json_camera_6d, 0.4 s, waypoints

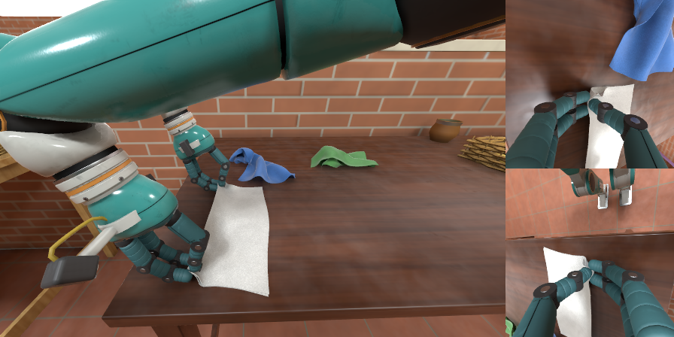R -89 137 241, 39 81 44, -92 34 19, 0, tips 0 -6 144, 12 6 145, -12 7 146. L -86 36 422, 40 80 44, 92 -35 -19, 0, tips 0 7 144, 12 -8 146, -12 -8 146. Base. Head 0 29. Camera 259, 0 -88 -48
{"right": {"position": [-0.089, 0.137, 0.241], "rotation": [-0.005, 0.478, -0.878, -0.919, 0.344, 0.193], "gripper": 0.000, "thumb": [0.000, -0.006, 0.144], "index": [0.012, 0.006, 0.145], "middle": [-0.012, 0.007, 0.146]}, "left": {"position": [-0.086, 0.036, 0.422], "rotation": [0.003, -0.484, 0.875, 0.918, -0.346, -0.194], "gripper": 0.000, "thumb": [0.000, 0.007, 0.144], "index": [0.012, -0.008, 0.146], "middle": [-0.012, -0.008, 0.146]}, "base": [0.000, 0.000, 0.000], "head": [0.000, 0.498]}

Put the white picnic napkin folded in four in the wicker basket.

{"right": {"position": [-0.101, 0.135, 0.241], "rotation": [-0.001, 0.480, -0.877, -0.967, 0.222, 0.123], "gripper": 0.020, "thumb": [0.000, -0.020, 0.145], "index": [0.012, 0.019, 0.146], "middle": [-0.012, 0.019, 0.147]}, "left": {"position": [-0.097, 0.035, 0.422], "rotation": [0.003, -0.484, 0.875, 0.966, -0.224, -0.128], "gripper": 0.022, "thumb": [0.000, 0.021, 0.146], "index": [0.012, -0.020, 0.147], "middle": [-0.012, -0.020, 0.147]}, "base": [0.000, 0.000, 0.000], "head": [0.001, 0.498]}
